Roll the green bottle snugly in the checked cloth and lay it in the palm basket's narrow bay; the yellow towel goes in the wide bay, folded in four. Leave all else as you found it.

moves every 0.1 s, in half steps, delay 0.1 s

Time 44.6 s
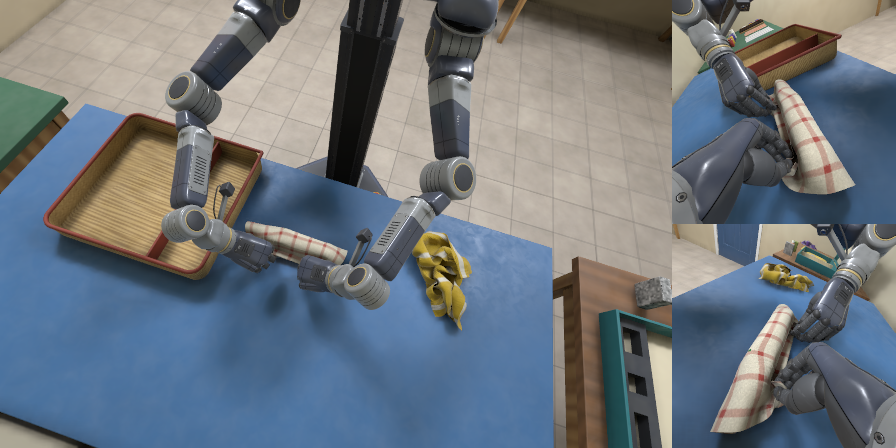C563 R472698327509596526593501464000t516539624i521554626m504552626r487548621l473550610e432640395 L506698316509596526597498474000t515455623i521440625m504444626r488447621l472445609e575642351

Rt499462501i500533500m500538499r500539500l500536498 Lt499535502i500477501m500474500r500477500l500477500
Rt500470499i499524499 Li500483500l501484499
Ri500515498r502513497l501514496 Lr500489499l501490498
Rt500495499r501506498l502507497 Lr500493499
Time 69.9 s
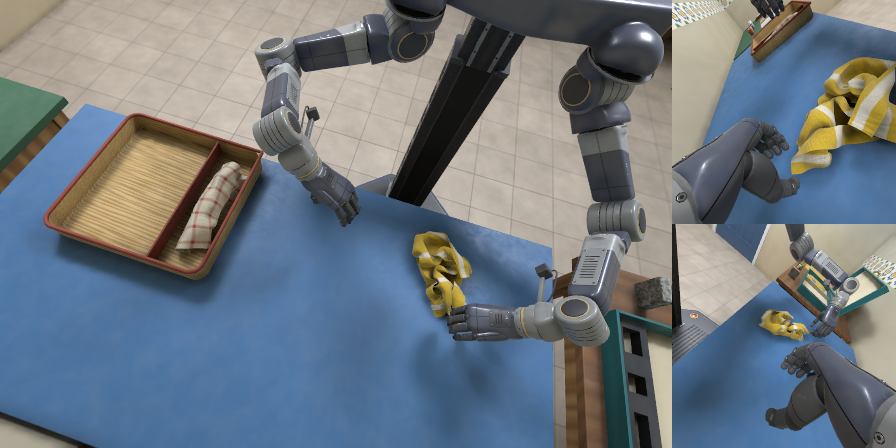C563 R513662343500600499595500468062t515508625i521585625m504585625r487586622l472588609e478632421 L595691283500600500599500485042t515482624i521425625m504425625r487424622l473422609e672647333

L499530502
L501522503
L501512503
hold
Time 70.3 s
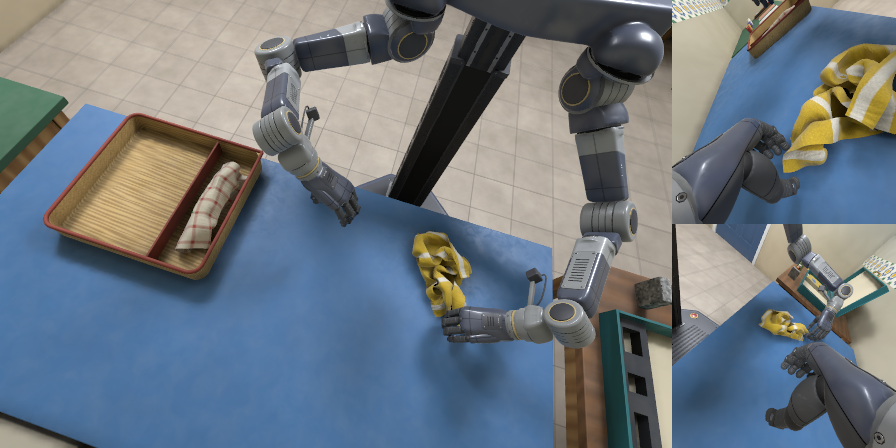C563 R513662343500600499595500468062t515508625i521585625m504585625r487586622l472588609e478632421 L595697283500600500599500486042t515482624i521425625m504425625r487424622l473422609e670650334

L499500502
hold
L502500501
Lt500496500i500504500m500504500r500504500l500504500
Lt500495500i500505500m500505500r500505500l500505500
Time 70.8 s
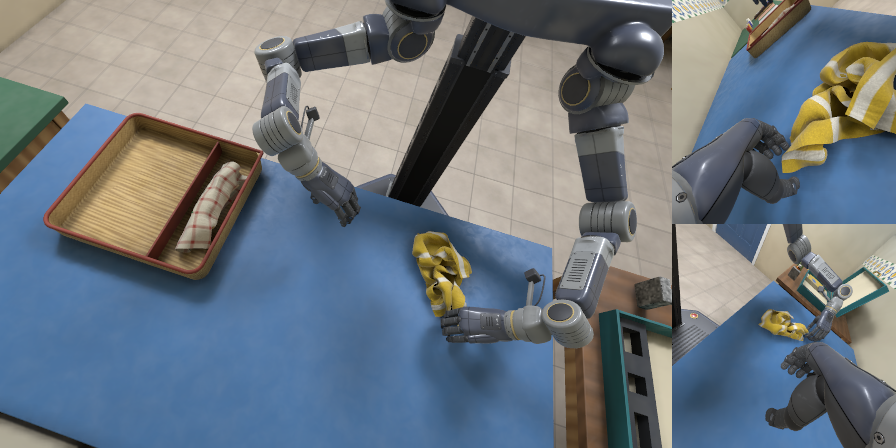C563 R513662343500600499595500468062t515508625i521585625m504585625r487586622l472588609e478632421 L594698283500600500599500485042t515482624i521425625m504425625r487424622l473422609e670650334

L501498503t500495500i500505500m500505500r500505500l500505500
Lt500496500i500505500m500505500r500505500l500505500
Lt500496500i500505500m500505500r500505500l500505500
Lt500496500i500505500m500505500r500505500l500505500
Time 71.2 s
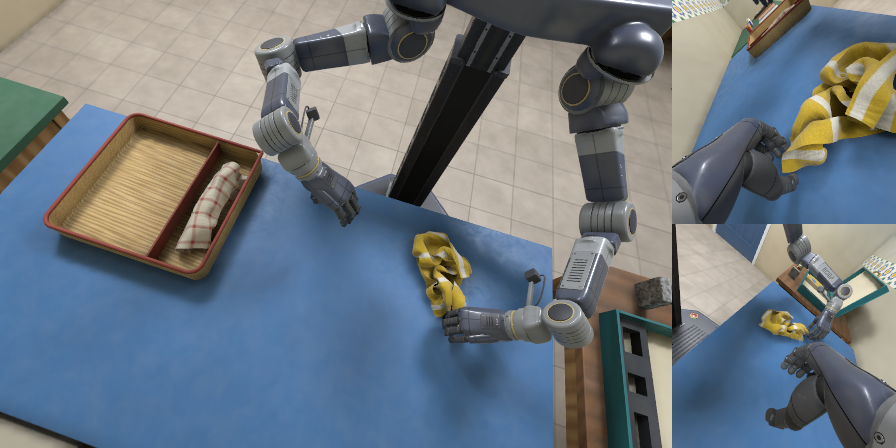C563 R513662343500600499595500468062t515508625i521585625m504585625r487586622l472588609e478632421 L594698283500600500599500486031t515476624i521431625m504431625r487430622l472428609e670651334

Lt500495500i500505500m500505500r500505500l500505500
Lt500495500i500505500m500505500r500505500l500505500
Lt500495500i500505500m500505500r500505500l500505500
Lt500495500i500505500m500505500r500505500l500505500
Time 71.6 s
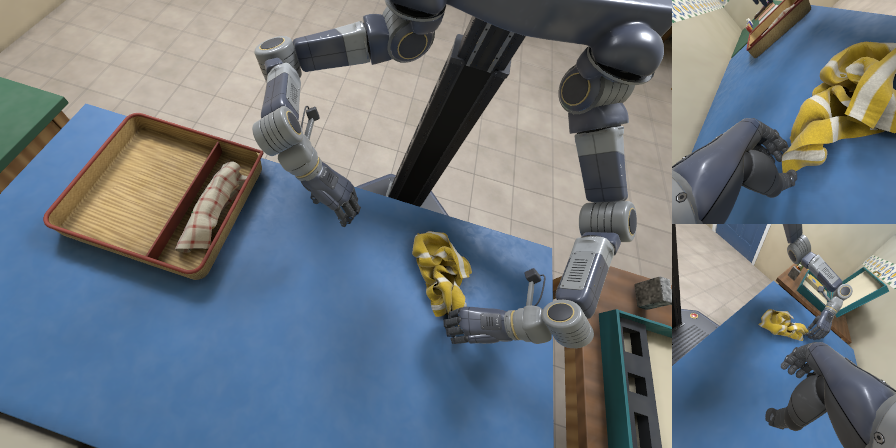C563 R513662343500600499595500468062t515508625i521585625m504585625r487586622l472588609e478632421 L594698283500600500599500486019t515471625i521437626m504437625r488437622l472435609e670651334

Lt500495500i500506500m500505500r500505500l500505500
Lt500495500i500506500m500505500r500505500l500505500
Lt500495500i500506500m500505500r500505500l500505500
Lt500495500i500506500m500505500r500505500l500505500
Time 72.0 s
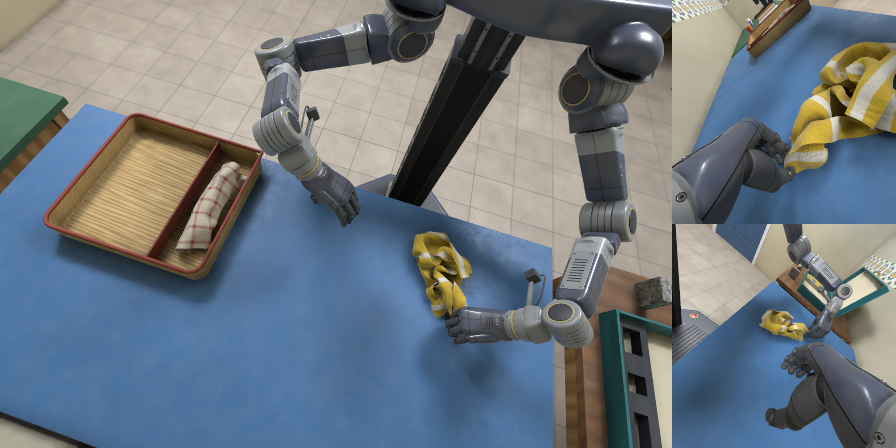C563 R513662343500600499595500468062t515508625i521585625m504585625r487586622l472588609e478632421 L594698283500600500599500486006t515465625i521444626m504444625r487443622l472441609e670651334

Lt499495500i500506499m500506500r500505500l500505500
Lt499494500i500506499m500506500r500505500l501505500
Lt500492499m500506499r500505500l501505500
Lt500493498m500502499
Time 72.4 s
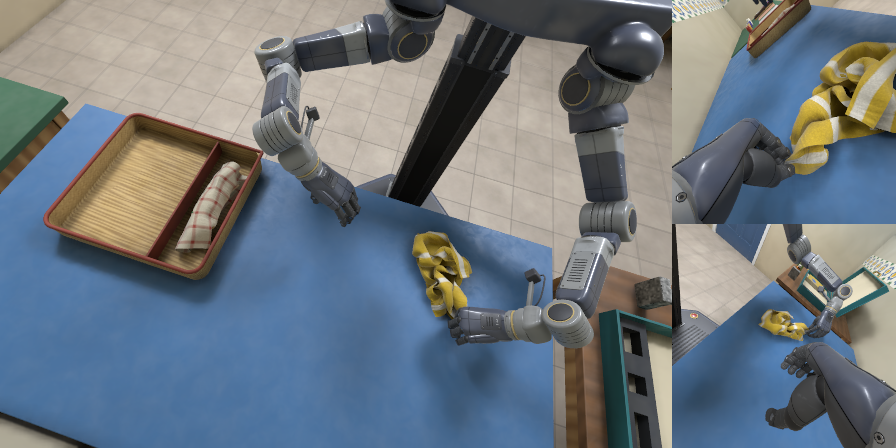C563 R513662343500600499595500468062t515508625i521585625m504585625r487586622l472588609e478632421 L594698283500600500599500486000t515463626i522448626m504450626r487449622l472447609e670651334

Lt501486496i499507498m501504498
Lt502480493i498510496m501505497
Lt502479493
hold
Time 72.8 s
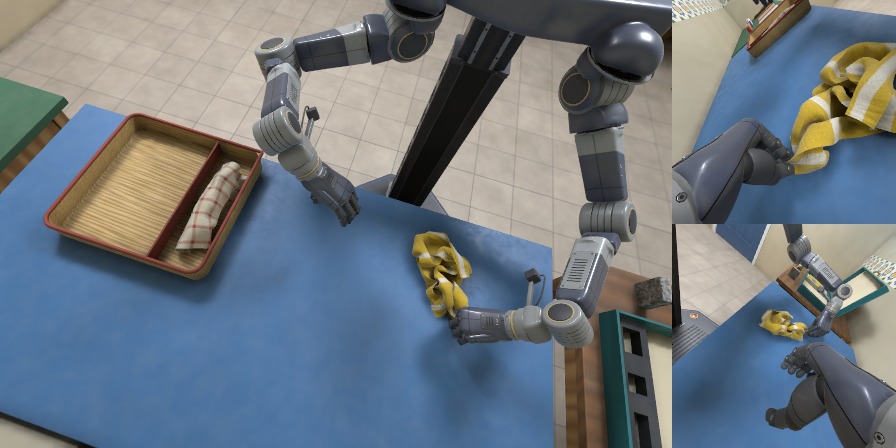C563 R513662343500600499595500468062t515508625i521585625m504585625r487586622l472588609e478632421 L594698283500600500599500486000t514461626i521449626m504451626r487453622l473451609e670650334

Li499512496
hold
hold
hold
L501490503
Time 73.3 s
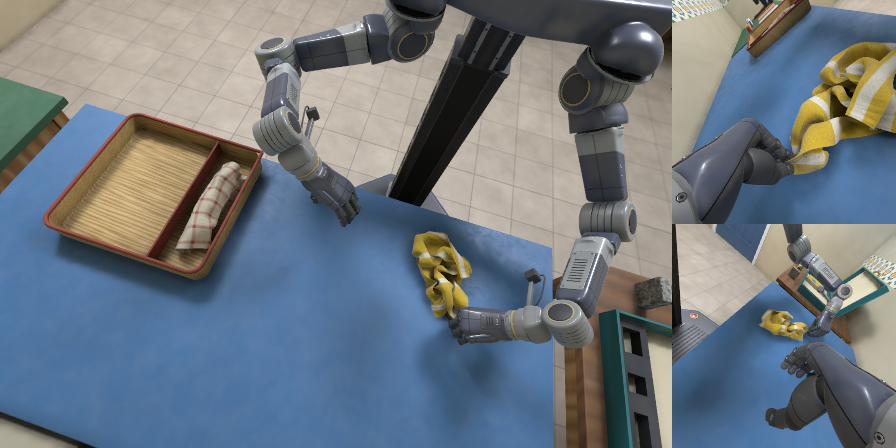C563 R513662343500600499595500468062t515508625i521585625m504585625r487586622l472588609e478632421 L594698283500600500599500486000t514461626i521449626m504451626r487453622l473451609e670650334

L501478503e505486491
L501460503
L501448504
L501444504
